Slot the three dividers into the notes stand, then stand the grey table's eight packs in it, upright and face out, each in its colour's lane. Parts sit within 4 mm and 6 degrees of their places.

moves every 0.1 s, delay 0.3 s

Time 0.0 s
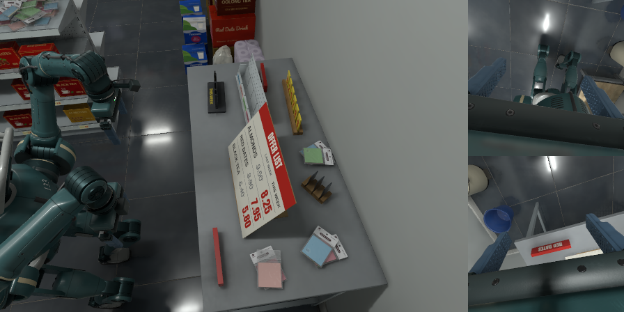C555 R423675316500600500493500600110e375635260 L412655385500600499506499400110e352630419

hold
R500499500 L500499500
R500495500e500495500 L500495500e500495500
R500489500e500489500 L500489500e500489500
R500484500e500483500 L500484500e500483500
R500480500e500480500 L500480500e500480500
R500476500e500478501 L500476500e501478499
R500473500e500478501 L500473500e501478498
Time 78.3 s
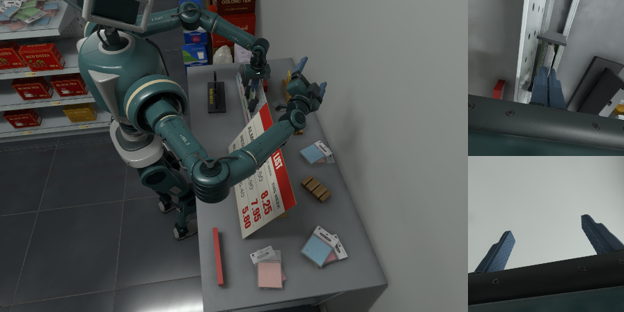C555 R563637427543492590432432526098e485635326 L520715493493600499401492487000e455638512

R523522494512515531500e509515506
R518525498512513532500e511514507
R513524501511512531500
R507525504509511531500e513512509
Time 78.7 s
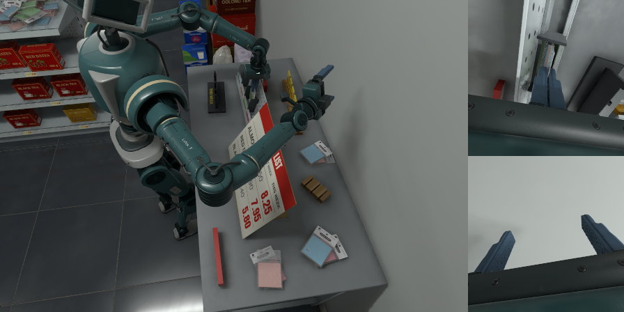C555 R578644420567502575480404520098e487641327 L520715493493600499401493487000e455638512

R502524507508511530500
R498521508506511528500e513505510
R495521507504510526500
R493515505502510524500e512495509
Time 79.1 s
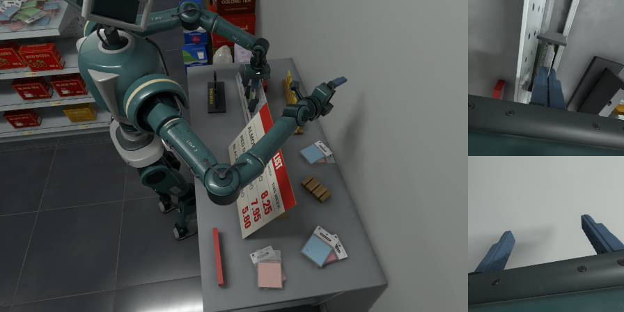C555 R583653420573520565522403506098e492647331 L520715493493600499401492487000e456638512

R490515503500509522500e509481508 Le500500499
R490509501499509519500e508479507 Le500499499
R488509498498510519500e507485508
R488507496497510517500e507488508 Le500499499
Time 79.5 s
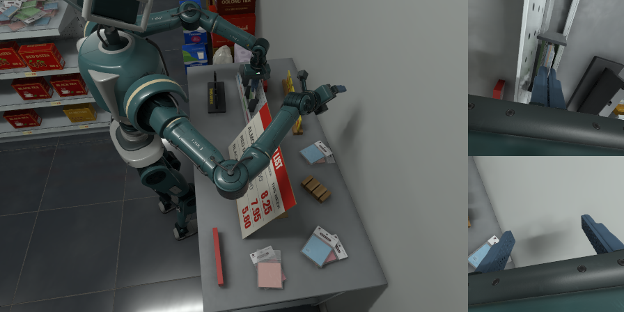C555 R582663424568547556562422491098e497648336 L521715493493600499401492487000e456638512

R489506495496510514500e505488507
R490501493495509512500e505490506
R490500492495509511500e504489506
R491500492495508509500e502490503
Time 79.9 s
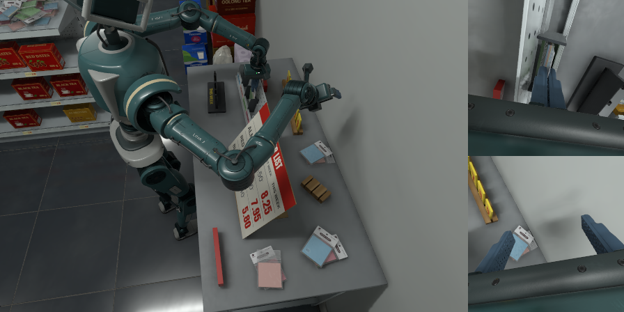C555 R577667423560565546578440482098e500641338 L520715493493600499401492487000e456638511

R491499492496508508500e503491505
R492499491496507507500e502491504
R493498492497506506500
R494498493497505504500
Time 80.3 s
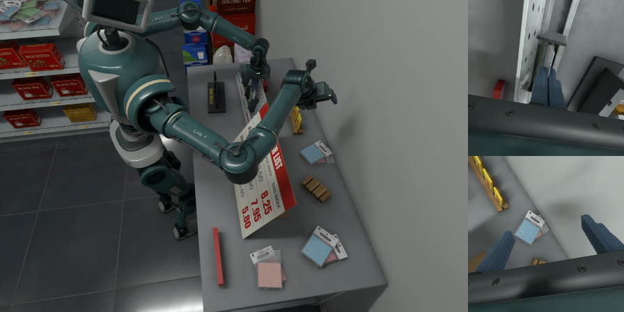C555 R573667421555576535584451476098e501637340 L520715493493600499401492487000e456638511

R495499494497505504500
R497498496498504503500
R498498497e500495501
hold
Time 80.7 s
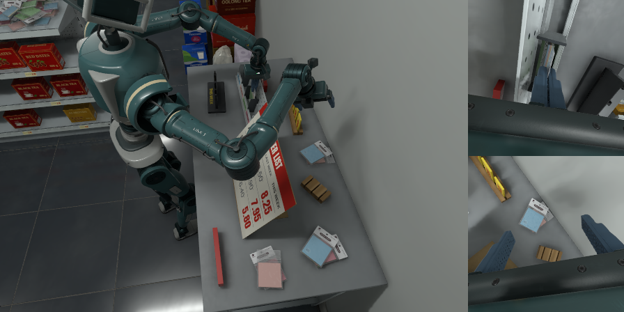C555 R570667417550582526585457470098e502634341 L520715493493600499401492487000e456638511

hold
hold
hold
hold
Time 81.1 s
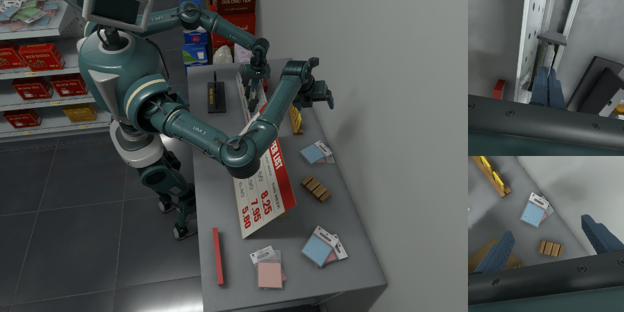C555 R569666416549585522585459467098e502633342 L521715493493600499401493487000e456637511

L500499500500500500513
hold
L500500500
hold
R501504500500502501500 L500499500
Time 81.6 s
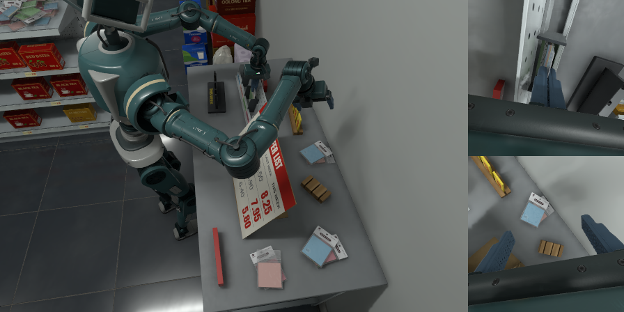C555 R569666416549585522585459467098e502633341 L520715493493600499401492487000e456637511

R503511500500504502500 L500496500
R506522501501507504500 L501492500
R509536502503511507500 L502488500
R512549503504515509500 L502485500
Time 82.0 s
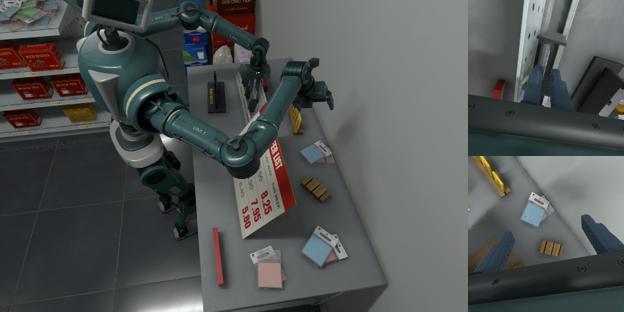C555 R569667416548585521585460466098e502633342 L520715493493600499401492487013e456637511

R514557502505518511500 L501485500
R515559502505519511500e515507521 L501488500
R514558502505519511500e515507523 L501491500
R514556503505518510500 L501494499
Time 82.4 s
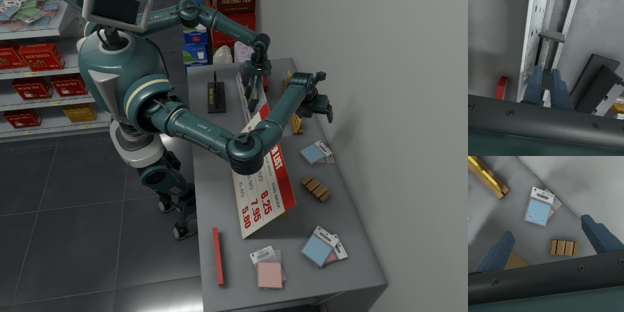C555 R573684417542589516581471450098e505634345 L521709493493600499401493487013e455635511

R514557503505518510500
R514555503505518510500
R513549503504516509500
R510536503503512507500
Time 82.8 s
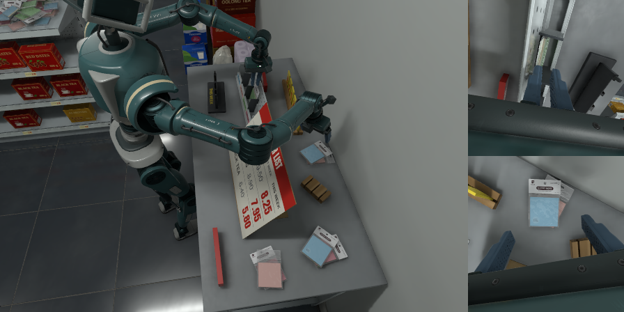C555 R579708418532594513568487428098e512638355 L521706493493600499401493487013e455633511

R506523502502507504500
R503511501501504502500
R501504500
hold
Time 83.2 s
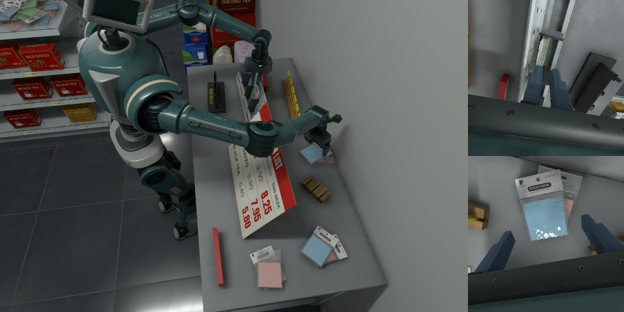C555 R584725419523597512554498416098e517647366 L522706493493600499401493487013e455633511

hold
hold
Re501494502
R500500500e502488505
Re502486506
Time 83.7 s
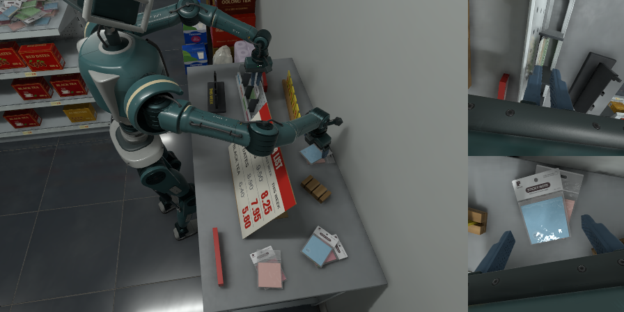C555 R584728419521597512551500414098e517648368 L521706493493600499401493487013e455633511

Re502488505
Re502491504
hold
hold
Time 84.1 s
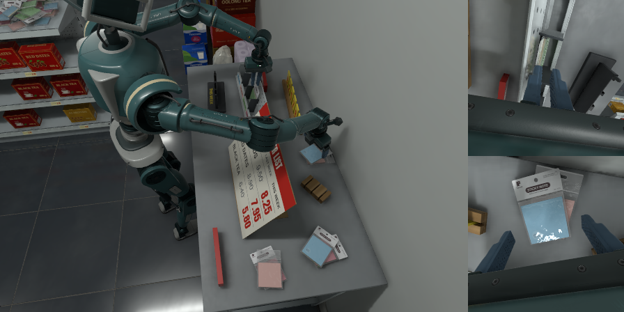C555 R584728419522597513551500414098e518645370 L522706493493600499401493487013e455633511

hold
hold
R500503500
R501507501
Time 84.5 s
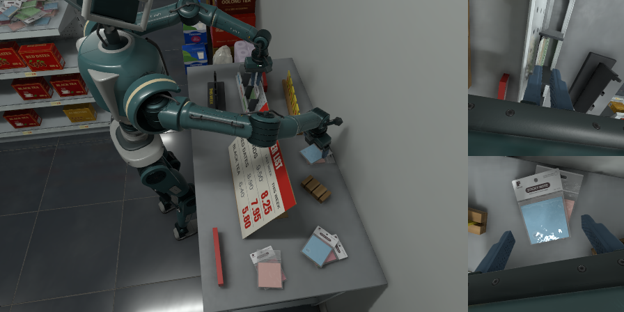C555 R584728419522597513551500414098e518642371 L521706493493600499401493487013e455633511

R501514502501500499500e501510503
R501519503e500514503
R501520502
R501519502
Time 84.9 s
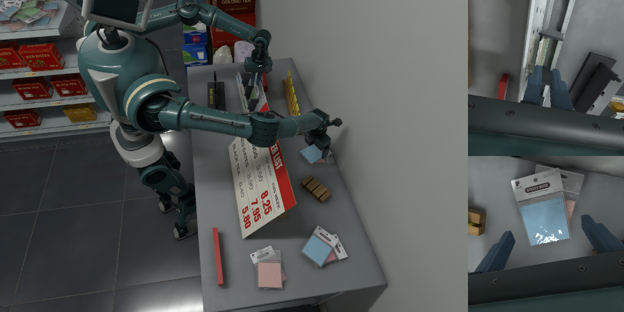C555 R585730419522597513551500414098e518643372 L521706493493600499401493487013e455633511

R501517501
R500514501
R500509500
R500506500
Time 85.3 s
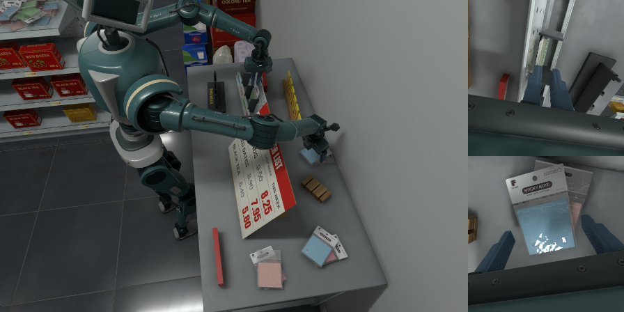C555 R585738420522597513551500414098e519649374 L521706493493600499401492487013e455633511

hold
hold
hold
R500500500500499500470
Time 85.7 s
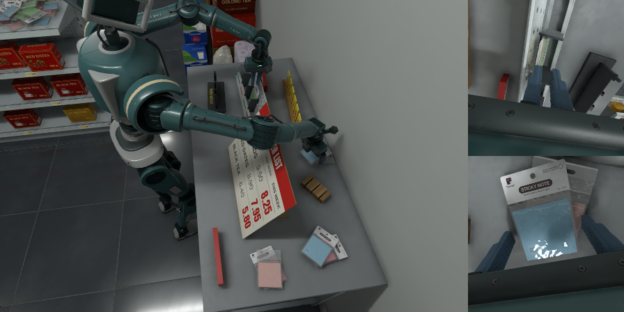C555 R585742420522597513551500414098e519652376 L521706493493600499401493487013e455633511

hold
hold
hold
hold
hold
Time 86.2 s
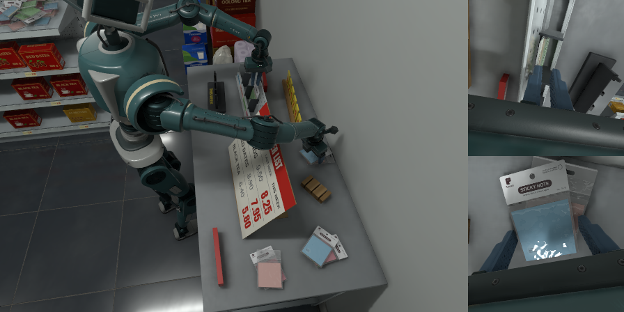C555 R585742420522597514551500414085e519652376 L521706493493600499401493487013e455633511

R500499500
R500497500
R499490500
R497482500
R494475500
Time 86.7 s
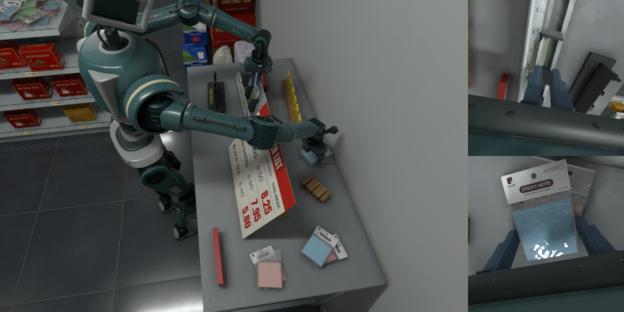C555 R585742420522597514551500414082e519652376 L521706493493600499401492487013e455633511

R492471499
R492472499
R494478499
R497487500
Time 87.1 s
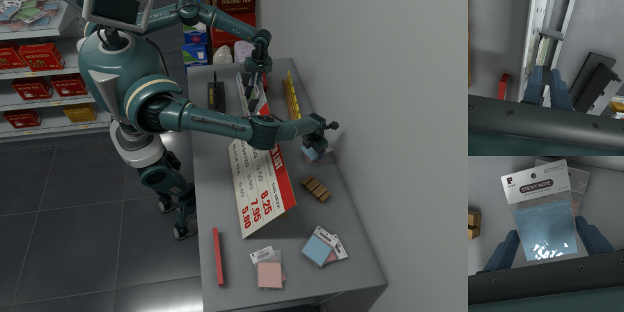C555 R584736420523596514551500414082e518647372 L521706493493600499401492487013e455633511

R499495501
hold
hold
R497496503502498500500 L497495499500501499500
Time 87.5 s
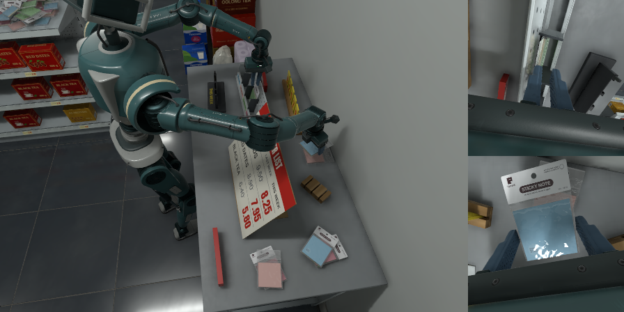C555 R581726420522596514551500414082e517642368 L521706493493600499401492487013e455633511

R492491508504494501500 L495489498499503499500
R484481517509488502500 L491481496499506498500
R477473525513482503500 L488474493498509497517
R471465530516478503500 L486465492498512496500
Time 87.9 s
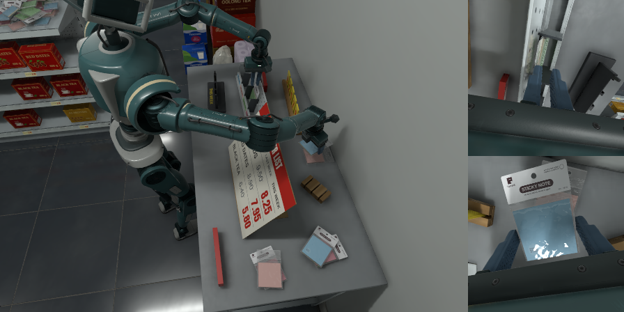C555 R581725421522596516553502415082e517642367 L521705492493600499401493488013e455632512

R468461533518475502500 L485459492497515496500
R465456536521474501500 L487457492497516495500
R464453537523474500500e492500485 L490458493497517495500
R465453536524475498500e494500489 L495458495496519494500
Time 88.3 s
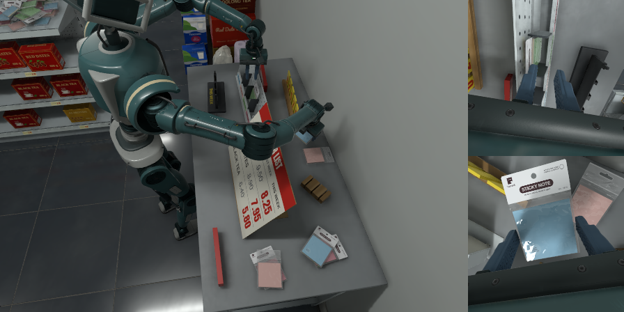C555 R571713431511592538573518434082e514641360 L516693490498600497400498502030e450623518

R466455535524477497500 L498457496495521493500
R466458534524479496500 L502459498495522493500
R466460533525480494500 L505462498496522493500
R466462533526481493500 L510465499496522493500
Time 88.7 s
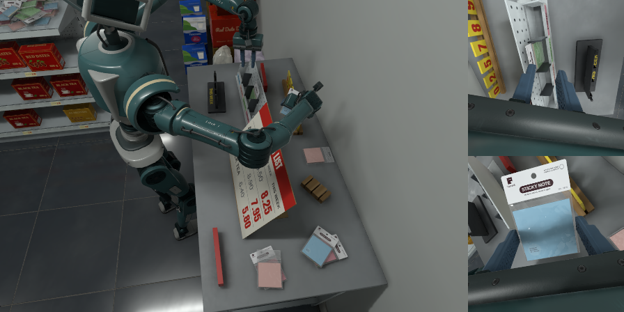C555 R556694446494575566591531473082e511641354 L512675487505599491404507528030e444612523

R466464533528482493500 L513467499496523492500
R468470532528485492500 L514469499495524492500
R470477528526487492500 L513471499495525492500
R474483524522490493500 L511472498495524493500
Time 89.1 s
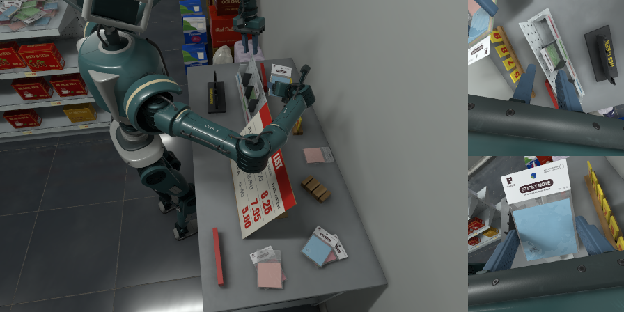C555 R542678460477549584596525511082e510644352 L515659486512598483420520556030e441609526

R478487520519492494500 L509474498496522493500
R485492514514495496500 L507482496497518493500
R491496508508497498500e502504505 L505491493497515494500
R496498503504498499500e501500502 L504504492498510497500
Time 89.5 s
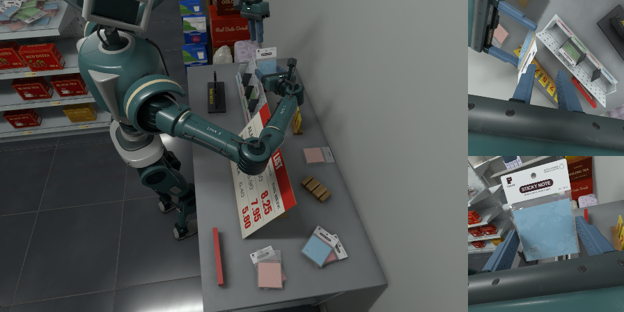C555 R530668471466521592594507533082e511652355 L520646486514595471446532578030e442610524

R499499501 L503513491499505499500
R500501500500500500500 L503519492
L503520492
L503518494
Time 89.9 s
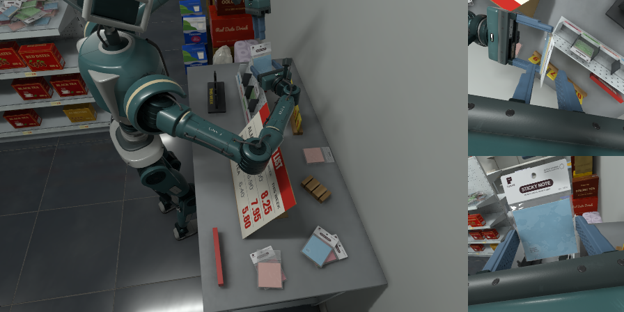C555 R526667474462512592593500538082e512655358 L522643483514593466463537585030e445612521

L502515495
L501510496
L501506498500500499470
L501503499
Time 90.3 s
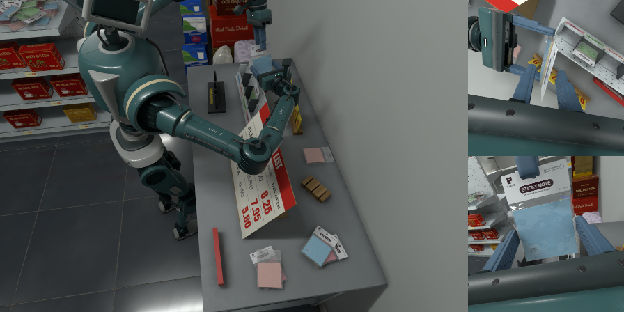C555 R526667475462512592593500538082e512655358 L523652480514593465464537586030e446615522

hold
hold
hold
hold
